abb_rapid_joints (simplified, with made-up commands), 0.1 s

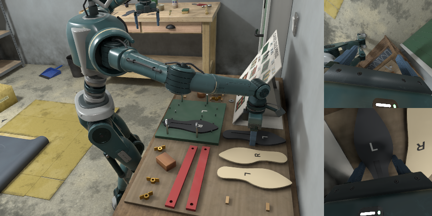R joints 83 64 -103 64 -84 71 36, 487 -521 28, 0 1 -100, -60 -80 -1, 77. L joints 98 73 -71 120 -74 112 133, 347 322 286, 0 1 -100, 99 -12 -1, 110. Torso joints 432. Base. Camera -94 -1243 730, 25 81 -53, 94 -34 -8
T_ROB_R: MoveAbsJ [82.7,63.7,-103.3,63.6,-83.5,70.8,36.1], v10, fine, tool0;
T_ROB_R: g_MoveTo 76.6;
T_ROB_L: MoveAbsJ [98.2,73.3,-71.2,119.8,-73.9,112.1,133.1], v10, fine, tool0;
T_ROB_L: g_MoveTo 110.0;
Set_torso [432.0];
Set_base [0.0,0.0,0.0];

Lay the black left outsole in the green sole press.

T_ROB_R: MoveAbsJ [84.0,64.8,-103.0,65.2,-84.1,72.1,36.8], v80, fine, tool0;
T_ROB_R: g_MoveTo 73.8;
T_ROB_L: MoveAbsJ [98.2,73.3,-71.2,119.9,-73.9,112.1,133.0], v10, fine, tool0;
Set_base [-0.2,0.0,0.0];
